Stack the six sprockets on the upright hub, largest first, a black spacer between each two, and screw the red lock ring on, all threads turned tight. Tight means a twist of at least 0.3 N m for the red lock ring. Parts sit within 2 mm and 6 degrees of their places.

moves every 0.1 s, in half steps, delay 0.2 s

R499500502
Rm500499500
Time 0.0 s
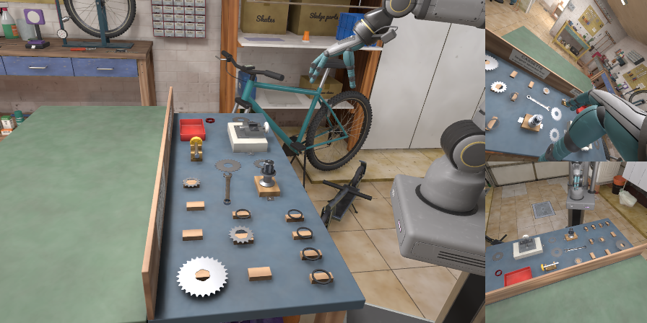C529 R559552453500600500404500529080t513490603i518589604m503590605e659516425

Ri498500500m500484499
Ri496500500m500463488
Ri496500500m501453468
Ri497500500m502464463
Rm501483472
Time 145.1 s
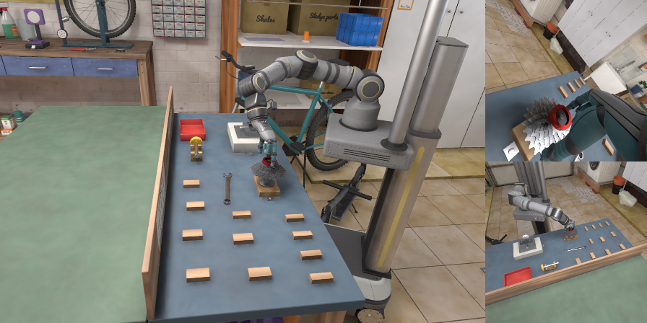C529 R522616471500600500539500408051t513497604i513584605m505536562e559566554

R495500559i501492502
R521500554i504490503
R544500542500498500500i505490503
R561502518i506492502e508488548
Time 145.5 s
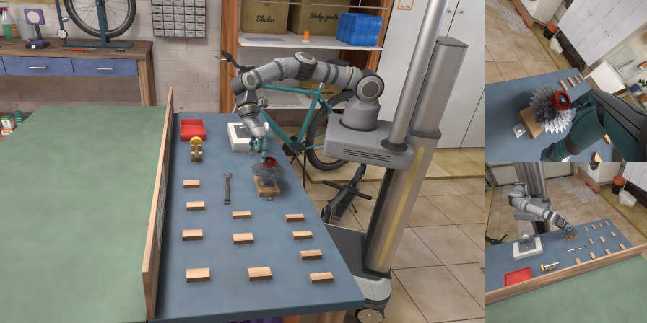C529 R517616478500600500538500407052t513497604i509587604m505536562e559565559

R561504493
R545500469i504502500
R528498456i502506499
R505498449i501510499
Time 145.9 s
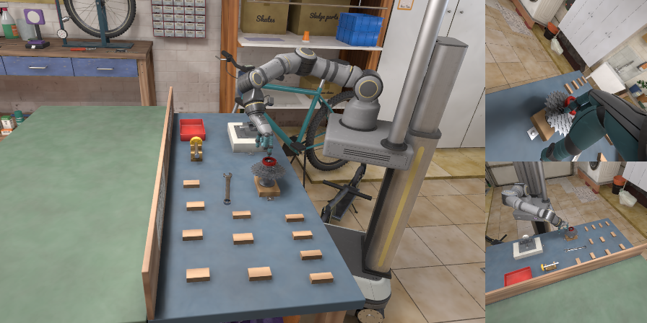C529 R525617481500600500539500408045t513497604i514572607m505536562e560563565

R484498449i499512498
R461498463i496511498
R447498482i494506498
R445498509i494501499
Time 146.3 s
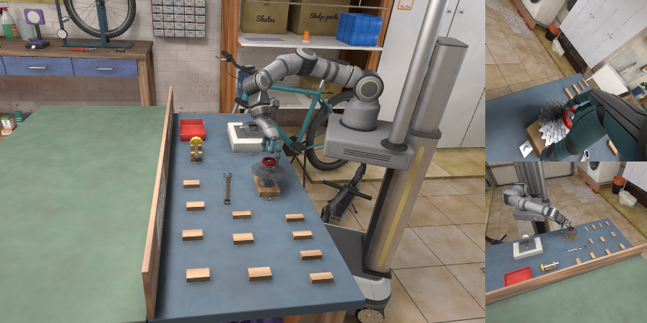C529 R526617474500600500540500408050t513497604i519583605m505536562e559564558

R455498532i496497500
R473498548i497494502
R494498557i499491503
R519500554i501488504
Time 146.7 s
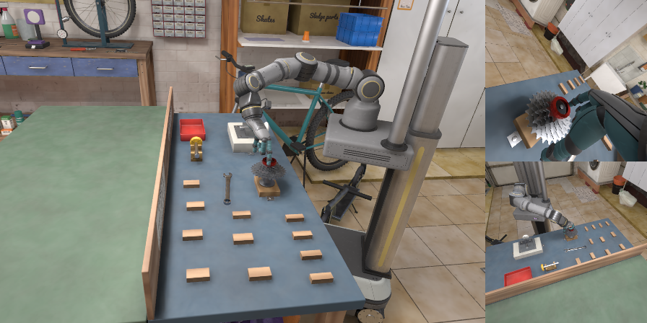C529 R519617474500600500540500408054t513497604i511591602m505536562e559566555

R540500541i504486504
R551504519i504486504
R553504497i505488503e507488527
R543504475i505489503
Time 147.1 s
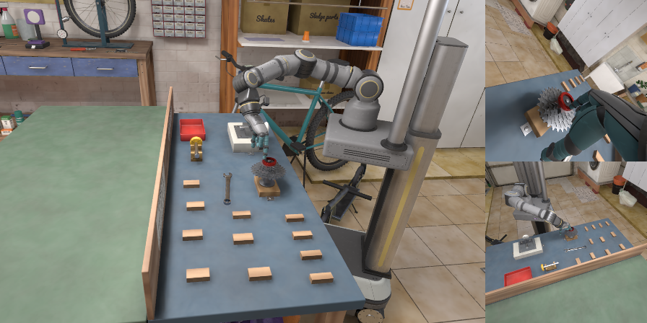C529 R521616481500600499539499408051t513497604i509585604m505536562e560563564

R530504461
R509506455i506493502
R488506455
R470506468i505502500
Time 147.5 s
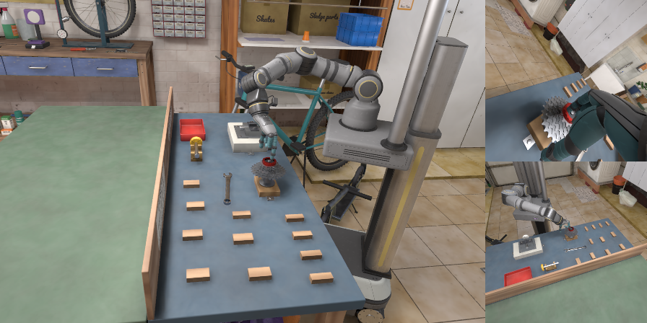C529 R526616478500600499539499408046t513497604i511575606m505536562e560563563

R455506482i502507499
R450506506i502508499
R456504529i501507499
R472504544i498506499
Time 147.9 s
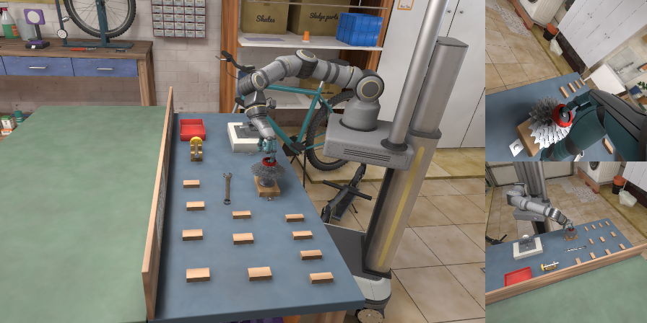C529 R522616473501600499540499408046t513497604i518576607m505536562e559566555

R493502552i497503499
R519502549i496500499
R536500540i497497500
R547500518i497495501
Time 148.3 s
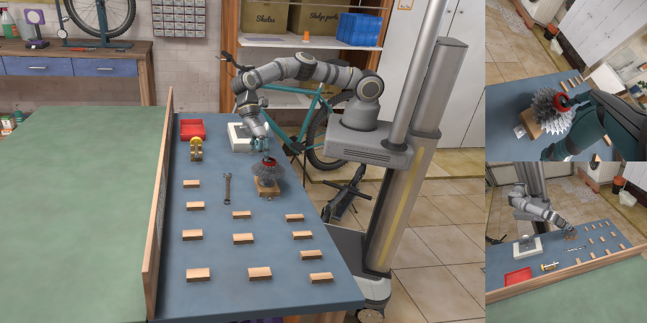C529 R519616478500600500540499408052t513497604i517586605m505536562e559565559

R551500498i497493502e506488529
R543498475i499492502
R531498459i501492502
R512500445i503494502
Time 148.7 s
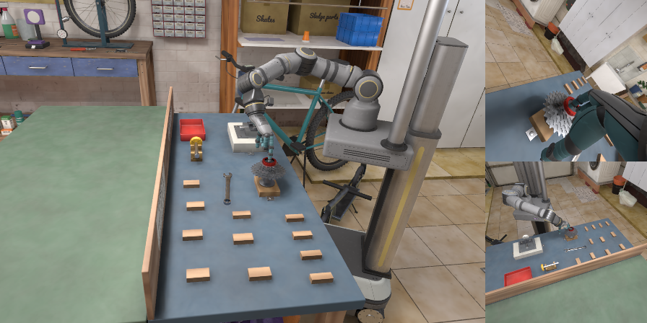C529 R524617481500600500539500408051t513497604i509585604m505536562e560563565

R497502441i503498501
R492504452i503503500
Ri502507499
Ri501512499
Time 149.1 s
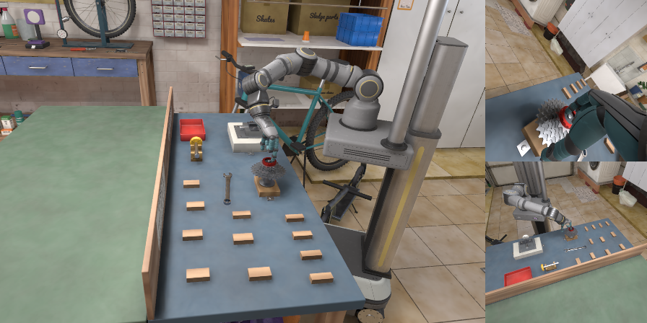C529 R526616474500600499539499408044t513497604i512571607m505536562e559564558

Ri500517498
Ri500519497
Ri499522496
R504506493i499524495
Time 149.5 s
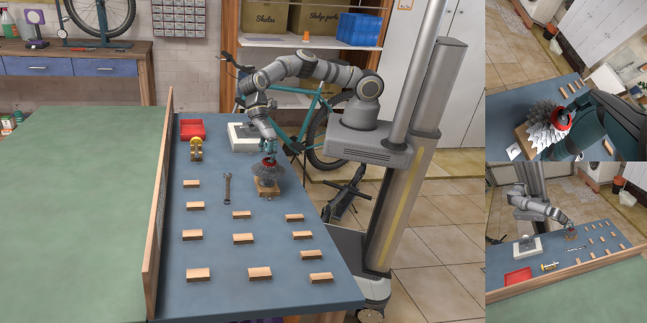C529 R525616472500600499539499408043t513497604i514569607m505536562e559564557

R501502504i499526494
R496496513i499527493
R495490517i499528492
R496482513i499526492
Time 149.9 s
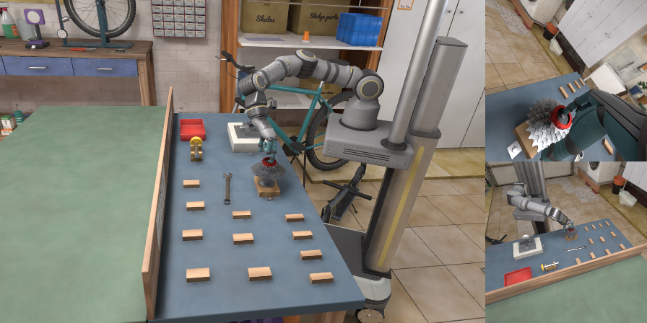C529 R524616473500600500539500408045t513497604i514573607m505536562e559564557

R501480498i499523492
R508484481i499519492
R509496469i500492503
R510506466i500484506
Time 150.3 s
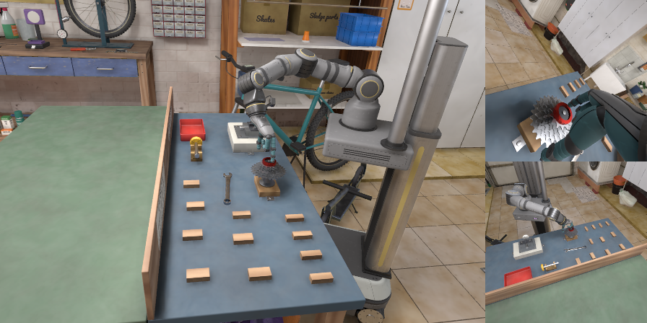C529 R524614474500600500539500408058t513497604i513599599m505536562e560563557

R509514471i500486505
R507520483i500494501
R503520497
R501520504i500502499
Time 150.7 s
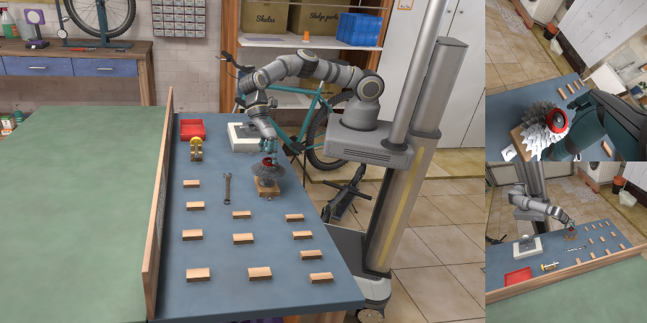C529 R525615469500600500539500408049t513497604i513581606m505536562e559564554

R497514511
R497508516
R498502514
R502500513i500502498
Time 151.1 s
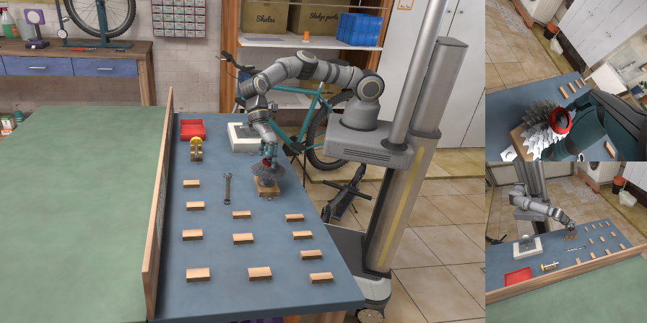C529 R525618469500600500539500408048t513497604i513580607m505536562e559565555

R503500509i500501498
R506500508
Ri501498497
hold
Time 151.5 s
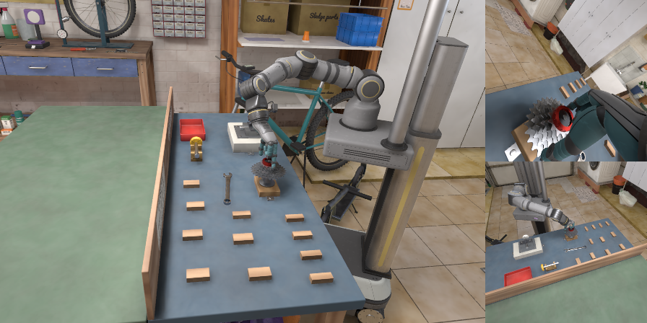C529 R525618471500600500539500408050t513497604i512584605m505536562e559565556

R503498497i501498500
R505496491i500499501
R505490491
R504484493i500499501
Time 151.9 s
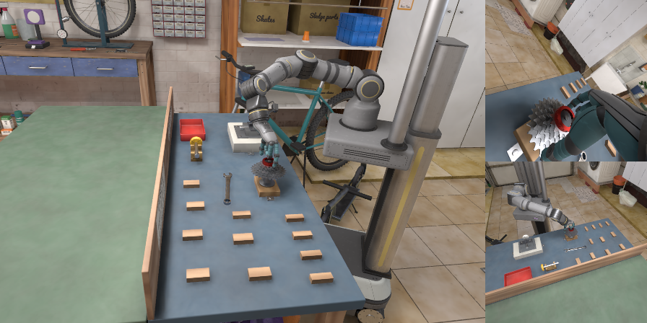C529 R526618471500600500539500408050t513497604i513582603m505536562e559564556

Ri500500501
R502490501i500500501
hold
hold
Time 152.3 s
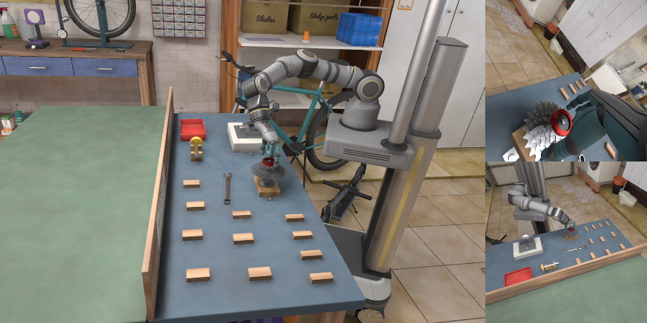C529 R526616470500600500539500408050t513497604i513582604m505536562e560564555

hold
R500498500t500503497i500494494
R501498498t500508492i500488487
R502498494t500512487i500489487
R502500494t500509494i500499500
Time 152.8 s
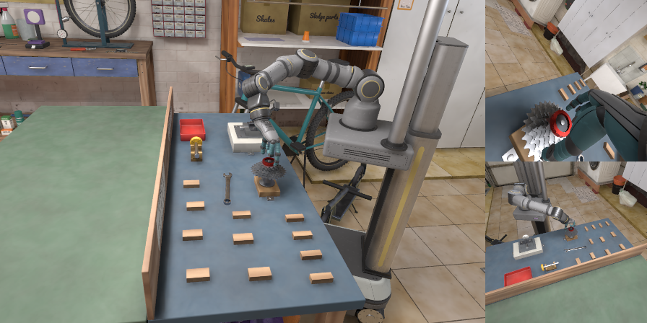C529 R526616469500600500539500408042t513501602i513574600m505536562e560563555

R500502494t500506498i500498501m500500499
R500506494t499500497i500499497m500501500
R501510496t500498500i500500499
R501512496t500502499i500498500m500500499
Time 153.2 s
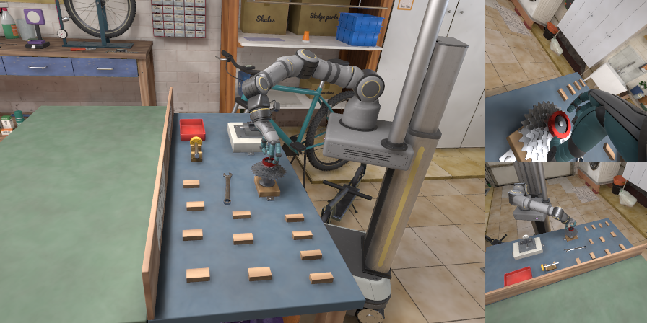C529 R526617468500600500539500408030t513510595i513569595m505536562e559564554

R501512498t500499498i500500498m500500501
R500512500t500500499i500500499
R499512502t500503500i500496498m500500499
R501510502t500508499i501492498m500500497
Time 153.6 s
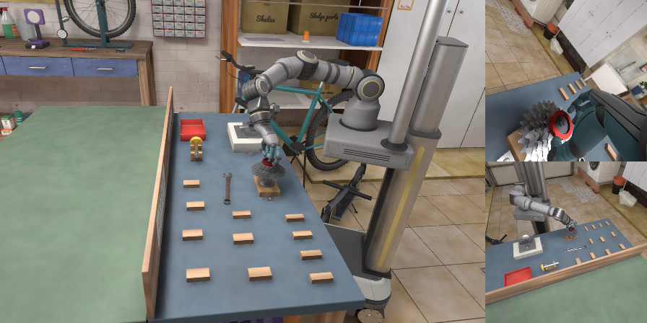C529 R526619467500600500539500408031t513509593i513569593m505537562e559565553

R501506502t500509498i501492497
Rt500498498i500504499m500500501
Rt498495498
Ri499506500
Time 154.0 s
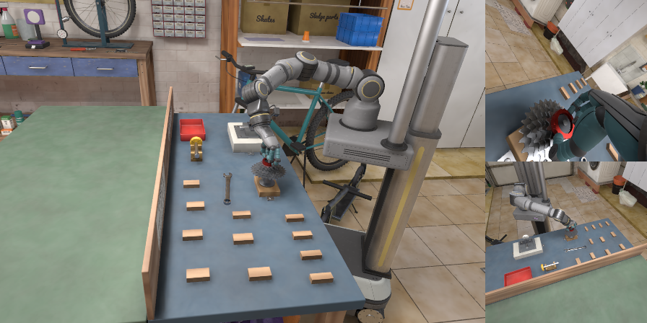C529 R526620467500600500539500408024t513514592i513565591m505537560e559565553

Rt500497499i500502500m500500501
Rt501499500
Rt501502500i500497500
Rt502508500i501492500
Rt501508500i500496500
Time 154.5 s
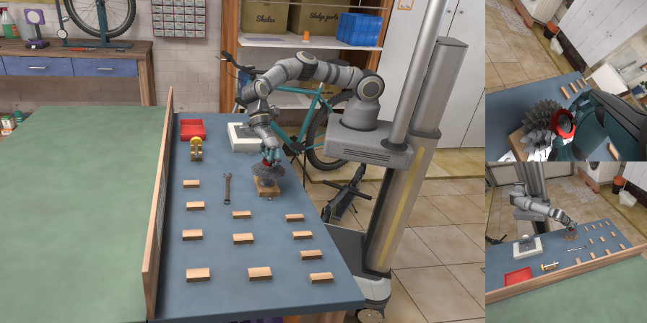C529 R527620467500600500539500408030t512510591i513569591m505537562e559565553

Rt501511498i501490497m500500498
Rt501518495i503482493m500500497
Rt503524491i505476488
Ri504477489m500500497
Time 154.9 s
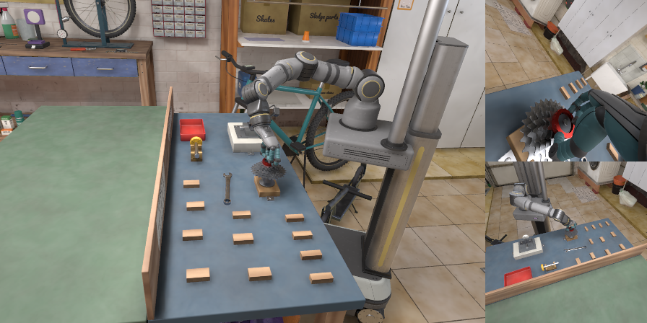C529 R526620468500600500539500408022t513516591i513564591m505537560e559565554

Rt503525489i505476488
Rm500500497
Rt502525489
Rm500500497
hold
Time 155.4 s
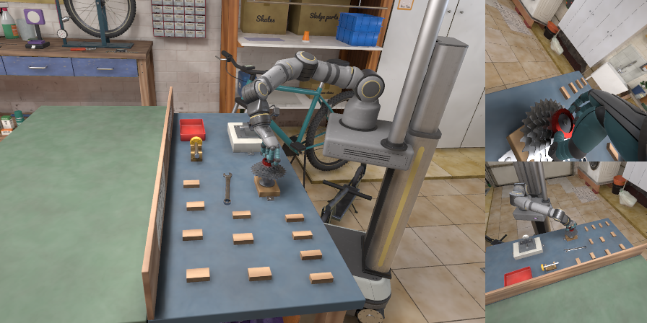C529 R526620468500600500539500408021t514516591i513564591m505537556e559565553

hold
R501498502500526500500m500501498e503488524
R501498502500552500500
R501498502500572500500
R501498502498580499500
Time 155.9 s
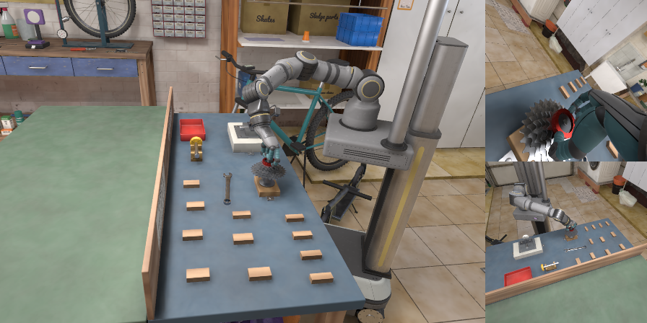C529 R526620468500600501530501405022t514516591i513564591m505538553e559564556

R501498502498584499500
R501498502498584501500
R501500502500586500500
R501500502500586500500
